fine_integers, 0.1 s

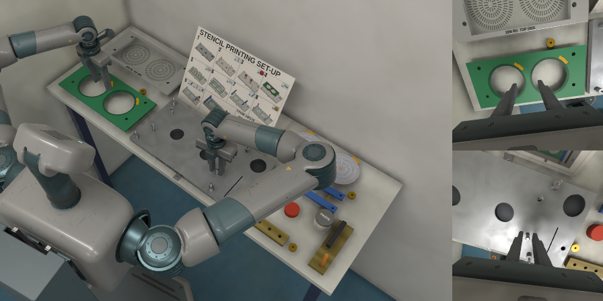R 495 -149 46, 0 0 -100, -2 -100 0, 25. L 612 408 91, 0 0 -100, -19 -98 0, 56. Base. Camera -203 -545 1339, 50 26 -83, 46 -89 0
49548,-14862,4632,-31385,362,36,2476,61181,40790,9095,-31251,3003,-13,5620,0,0,0

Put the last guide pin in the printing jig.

49567,-14843,4643,-31389,360,8,2458,61200,40810,9057,-31239,3000,-15,5620,-7,-14,3
